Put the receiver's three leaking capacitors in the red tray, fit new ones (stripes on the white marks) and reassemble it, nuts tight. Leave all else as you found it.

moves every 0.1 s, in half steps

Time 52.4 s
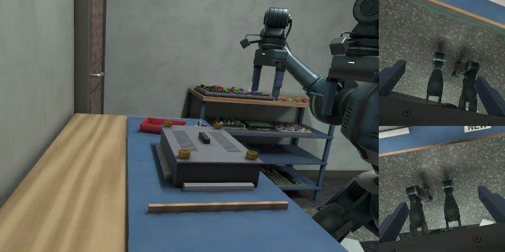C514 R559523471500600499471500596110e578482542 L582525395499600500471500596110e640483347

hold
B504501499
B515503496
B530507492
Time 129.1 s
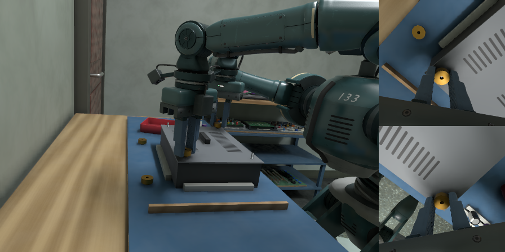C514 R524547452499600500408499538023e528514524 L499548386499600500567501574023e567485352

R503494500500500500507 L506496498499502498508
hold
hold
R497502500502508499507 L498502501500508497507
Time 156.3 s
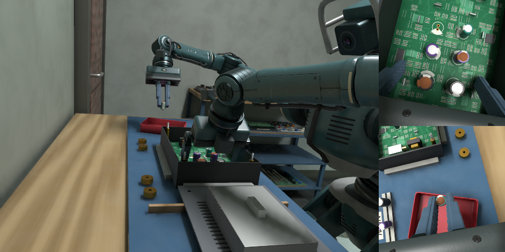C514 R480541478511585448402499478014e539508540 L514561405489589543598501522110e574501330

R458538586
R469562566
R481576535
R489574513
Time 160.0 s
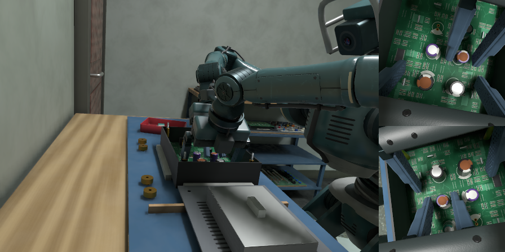C514 R519558413511585449402500478029e529502514 L514561405489589543598501522110e574501330

R497514500
hold
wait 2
R498502501500500500471
hold
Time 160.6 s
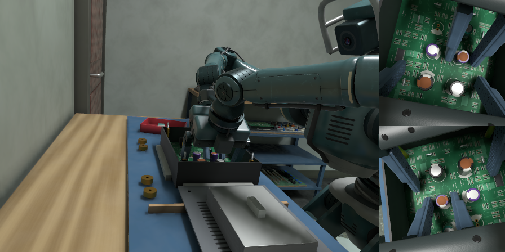C514 R519559414511585449402500478028e528503514 L514561405489589543598501522110e574501330

R497502500
hold
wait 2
R500500500
R500494500
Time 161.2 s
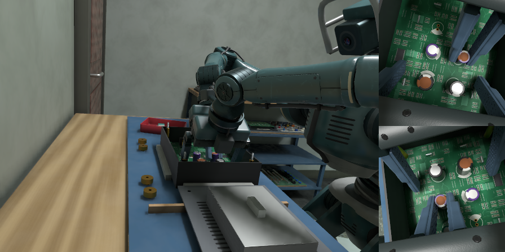C514 R519559414511585449402499478016e528503514 L514561405489589543598501522110e574501330

R499488498
R499486498
R499486498
R497488500
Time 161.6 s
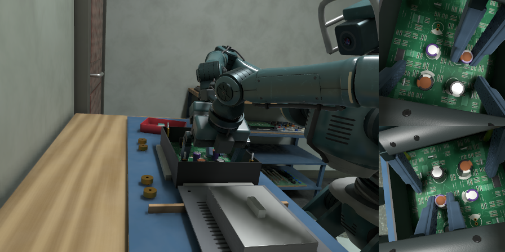C514 R519557413511585449402500478016e529502514 L514561405489589543598501522110e574501330

R497482500
R496470501
R490454510
R479438529
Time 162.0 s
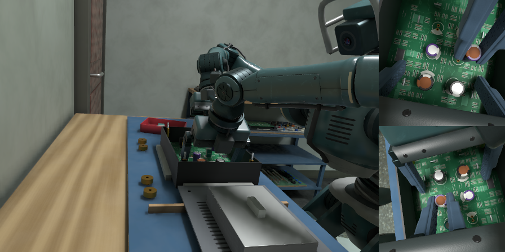C514 R519550414511585449402500478016e530499515 L514561405489589543598501522110e574501330

R467444553
R454468577
R446488590
R442498595
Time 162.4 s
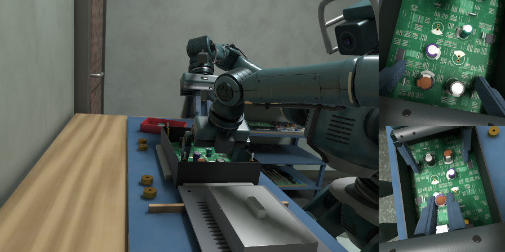C514 R510541430511585449402499478016e534500526 L514561405489589543598501522110e574501330

R444502594e521516554
R445504595
R443504596
R445504595
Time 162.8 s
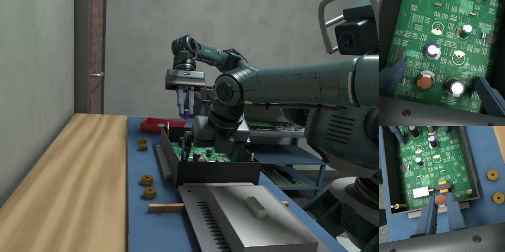C514 R498541451511585449402499478016e538504537 L514561405489589543598501522110e574501330

R444504594
R442504595
R448516589
R451536584
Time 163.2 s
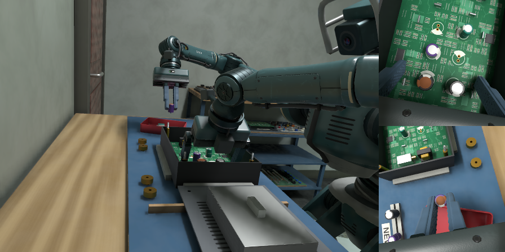C514 R487542471511585448402499478016e540509543 L514561405489589543598501522110e574501330

R462560564
R477578536
R489574513e500522507
R497556502e501512504
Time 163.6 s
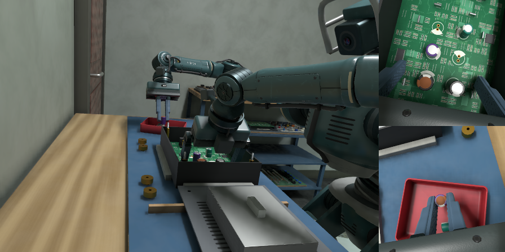C514 R482556481511585449402499478016e541514545 L514561405489589543598501522110e574501330

R499532498
R499514498
R497506500
hold
hold
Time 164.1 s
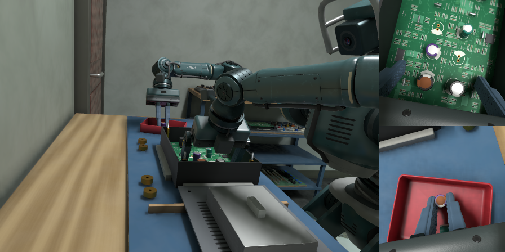C514 R482560481511585448402499478016e541515545 L514561405489589543598501522110e574501330

R497506500502500499512 L502522499
R497502500 L502516499
R497480500 L502504499
R499454496500500500504 L502492499
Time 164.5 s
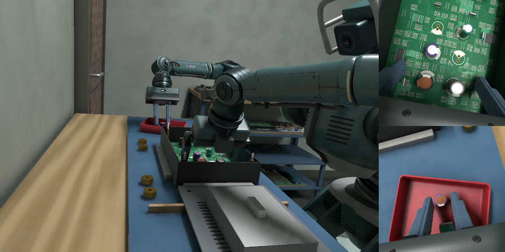C514 R481557481511585449402500478032e541515545 L514561405490590542598500522110e574501331

R504432482 L500476500
R510422466 L499462498500500500460
R522438441 L503460490496500498460
R531466416 L504464482492500499460
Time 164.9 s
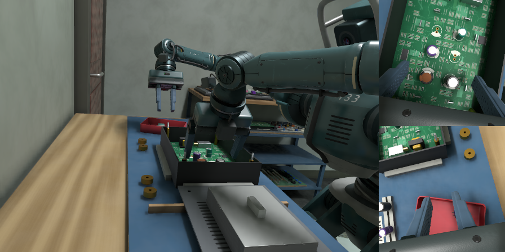C514 R485543471511585449402500478032e540509542 L514554403491591541598500522096e575498331

R535486401 L505478469489500498460
R534496400 L509496457488500496460
R536500399e482480461 L509512457488500496460
R537500400e482480457 L507524468486500498460
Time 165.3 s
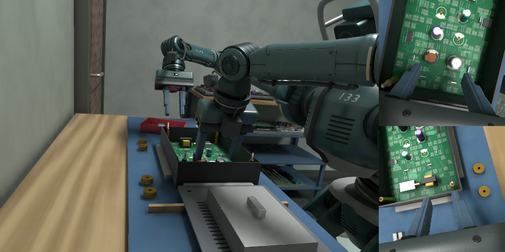C514 R493542449511586449402500478032e536505534 L516553395493594532598500522060e578496330

R537500400e481484452 L504528482490500500460
R537502400e481484445 L501530494494500499460
R535502401e482482439 L500526500499500498468
R536502399 L500520500
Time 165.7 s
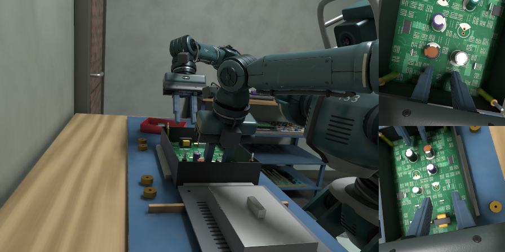C514 R501542427512586450402500478032e531501522 L516559394494596529598500522024e577497330

R536500399 L500516500
R537504400498500501500 L500514500
R535518404 L500512500
R530538415 L500512500
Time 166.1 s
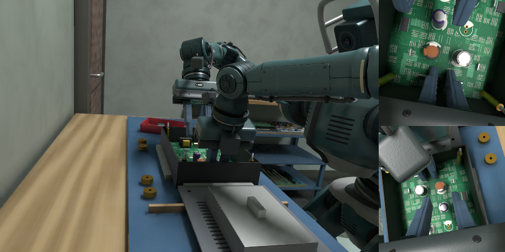C514 R509545406511585449402500478032e528499506 L516562394494596529598500522014e577498330

R521560443 L500512500
R510570476 L500516500
R503560493 L500520500
R499542498 L500524500
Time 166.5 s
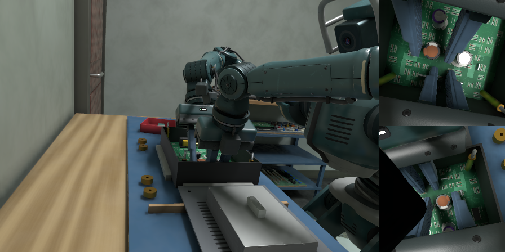C514 R511558400511585449402500478032e526503499 L516562394493595529598501522014e577498329

R498522501 L500526500
hold
hold
hold
R497500500500500500468
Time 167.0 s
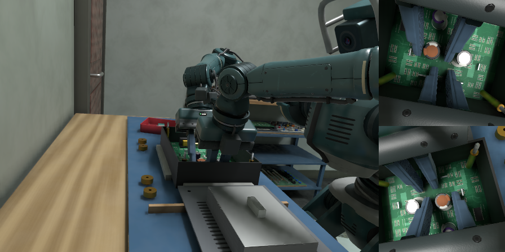C514 R511559400511585449402499478032e526504499 L516562394493595529598501522014e577498329

hold
hold
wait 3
R500500500
R500494500
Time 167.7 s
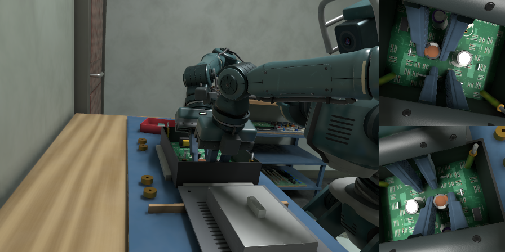C514 R511559400510585449402499478020e526504500 L516562394493595529598501522014e577498329

R500490500
R499484498
R499482498
R499484498
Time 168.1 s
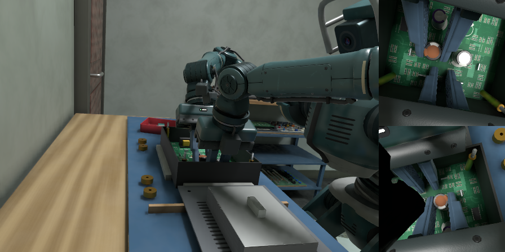C514 R511556400511585449402499478020e526503499 L516562394493595529598501522014e577498329

R497482500
R496470501
R492454513
R488438535
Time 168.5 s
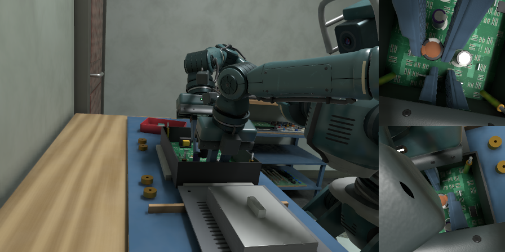C514 R510549401511585449402499478020e527500500 L516562394493595529598501522014e577498329

R483444563 L500518500
R478468589 L500502500
R475488603 L500478500
R476496608 L500448500
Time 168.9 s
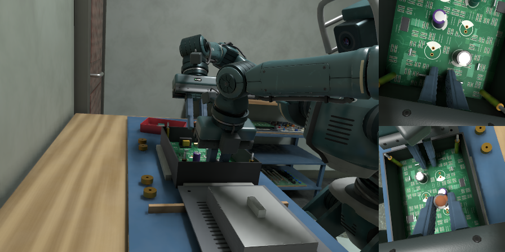C514 R506541419511585449402499478020e530499516 L516560394494596529598500522014e577498330

R477500607502500499500 L500426497498500501520
R477502607 L501420492494500499500
R475502606 L505426477490500497500
R474502609 L508434455489500498500
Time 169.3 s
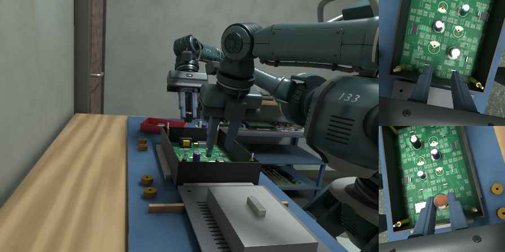C514 R501541443511585449402500478020e536503533 L517543391494597525598500522034e580491331

R476502608 L513456435489500498500e531482488
R476500608 L517478420489500498500e535492480
R476500605 L517492417488500496500
R475502606e532512541 L518498414488500496500
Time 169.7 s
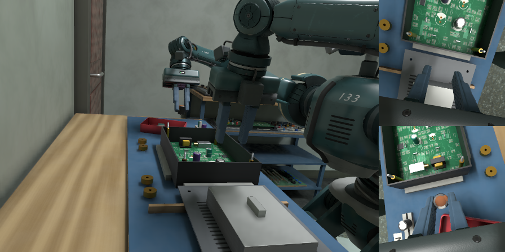C514 R496541466511585449402500478020e543508545 L520537375496598517597500522034e587490327

R475514603 L518500414489500498500
R479534595 L518502414489500498500
R484558575 L516502415488500496500
R491576543 L514502424488502496500
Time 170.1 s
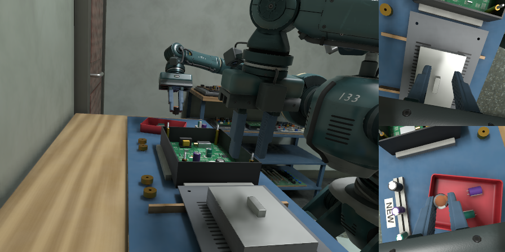C514 R491548487511585449402500478020e549513553 L524537356498600509597500522034e594493322

R497574517 L513502435488500496500
R501556504 L510500451486500498500
R500532500 L506500471
L502500489
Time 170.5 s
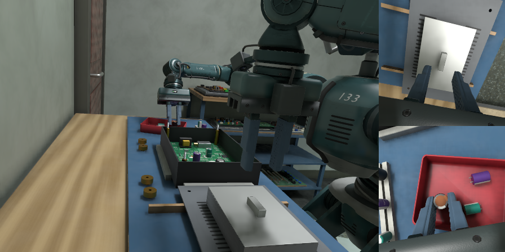C514 R491560489511585449402500478020e549517555 L527537345500600501598500522034e597494320

R500504500 L499502496497500500500
hold
hold
hold
L501500502
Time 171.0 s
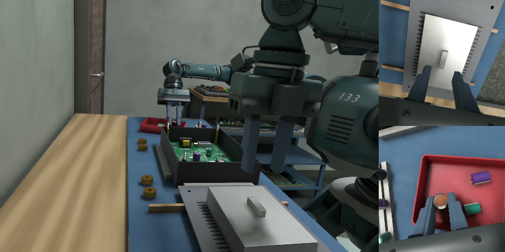C514 R491560489511585449402499478020e549517555 L527537345500600499598500522034e597494320

hold
L501500502
hold
hold
hold
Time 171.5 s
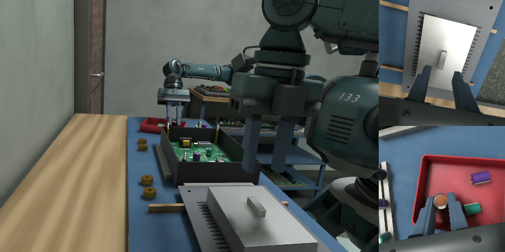C514 R491560489511585449402499478020e549517555 L527537345500600499598500522034e597494320

R500504500502500499512
L500500500
hold
hold
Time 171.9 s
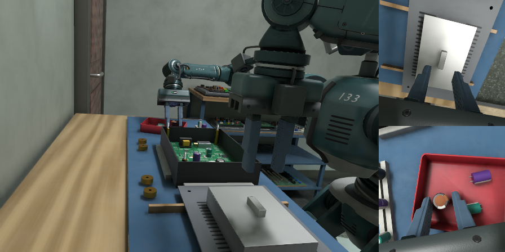C514 R491560489511585449402500478032e549517554 L527537345500600499598500522034e597494320

R499488498
R499468498
R509454506507500503496
R524450517522500507500
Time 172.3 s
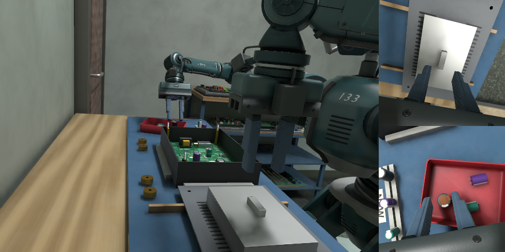C514 R492553490510588453402499478028e550515554 L527537345500600499598500522034e597494320

R541460530532500507500
R555476537536500506500e530476518
R562492539535500507500
R564498543536498509500
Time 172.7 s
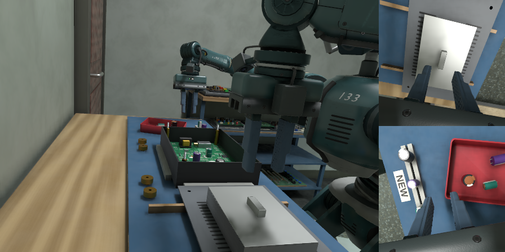C514 R504549498504597477402499478028e556511558 L527537345500600499598500522034e597493320

R558500540536498506500
R548500533536500506500
R531500522526500506500
R514500510514500502500
